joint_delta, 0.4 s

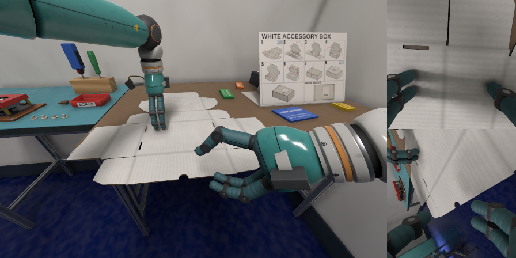R joints 29 60 -52 136 -150 37 28, 345 -58 850, 43 70 -57, -39 -43 -81, 50, tips 0 -35 145, 12 33 146, -12 33 146. L joints 85 18 -65 39 -104 82 38, 598 63 818, -1 -1 -100, 100 1 -1, 91, tips 0 55 145, 12 -54 146, -12 -54 147. Torso joints 473. Base. Head -6 35. Camera 194 -9 1042, 82 -8 -57, -10 -99 0

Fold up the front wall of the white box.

R508455491426518477451509t500495501i500505501m500505501 L494489496478497484490502t500501500i500500500m500500500 T498 B500500500
